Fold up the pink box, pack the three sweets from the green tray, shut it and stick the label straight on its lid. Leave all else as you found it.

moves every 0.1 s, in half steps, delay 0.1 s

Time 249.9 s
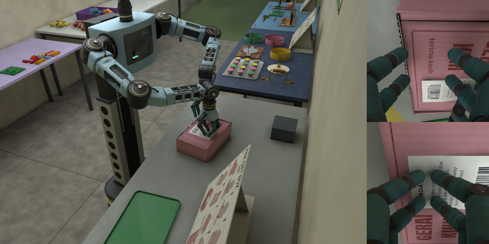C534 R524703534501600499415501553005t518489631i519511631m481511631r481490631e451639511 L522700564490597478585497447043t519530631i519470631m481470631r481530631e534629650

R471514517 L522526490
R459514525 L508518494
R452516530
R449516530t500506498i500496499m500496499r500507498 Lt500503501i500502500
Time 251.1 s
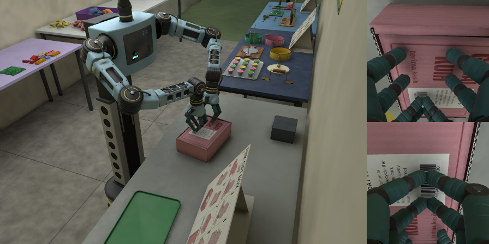C534 R510701543501600499415501553000t519491630i519505629m481505629r481492630e444640505 L526703563490597478585497448043t518528631i519468631m481470631r481530631e534630648

R500484500t500498501 L500516500i500505501
Lt501508501i500505500
R501498499 Li500505500
Lt500509501
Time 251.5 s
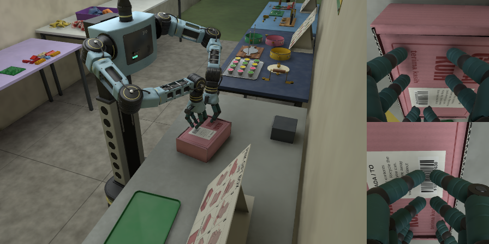C534 R510698543500600500415500553005t519489631i519510631m481510631r481490631e444640504 L526702563490597479585497447043t519529631i519470631m481470631r481530631e534629648

Li500505500
hold
hold
R503502497
Lt501509501
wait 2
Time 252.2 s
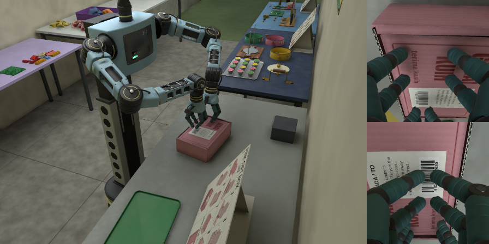C534 R510698542500600500415500553005t519489631i519510631m481510631r481490631e444640504 L526702563490597479585497447043t519529631i519470631m481470631r481530631e534629648

R476484473498500496500t500494500i500507500m500507500r500493500 L503488500t500516501i500499500m500495500r500506500
R448466448494500492500t500482500i500518500m500518500r500481500 L503460503499500499500t500520500i500495500m500492500r500508500
R424450423492500488500t500476500i500526500m500526500r500474500 L497436516504500493500t500518499i500493500
R409440419492500488500t500480500r500479500 L486418533506500484500t500500499i500493500
R402438418492500488500 L479416554513500477500t500492500
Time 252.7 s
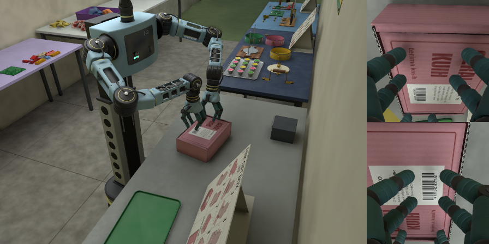C534 R504693534505600497415506553044t519469631i519530631m481530631r481470631e433637494 L527697564491597479585496447066t519548631i519466631m481463631r481537631e535626651

R402438418491500489500 L478418566515498471500t500491500e509450529
R406440416491500489500 L480424570518498468500
R413446420491500489500 L483430570517498469500
R437460441 L487450550513498477500
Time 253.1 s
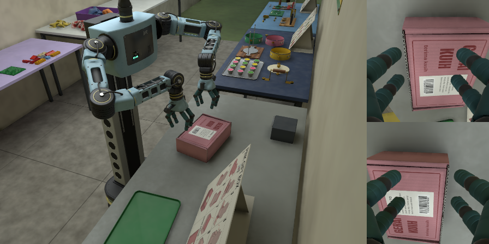C534 R489683521512599493416514552059t519462631i519537631m481537631r481462631e414631485 L524684574507599486584487448060t519539631i519463631m481462631r481538631e536619656

L492470530
R484490488
hold
hold
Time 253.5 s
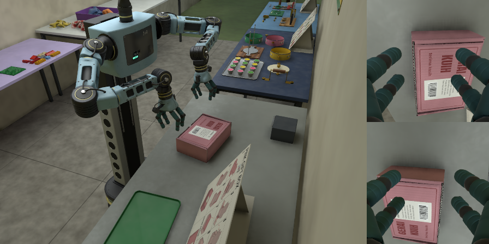C534 R483679516515598491416518552059t519462631i519537631m481538631r481462631e408628483 L523679579515598490583482448060t519539631i519463631m481462631r481538631e536617657

hold
hold
hold
R496498502 L495498503
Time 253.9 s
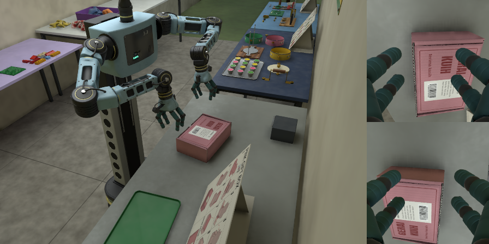C534 R483679516514598491416517552059t519462631i519537631m481538631r481462631e408628483 L523679579515598490583482448060t519539631i519463631m481462631r481538631e536617657

R495498503
hold
L496500502
hold
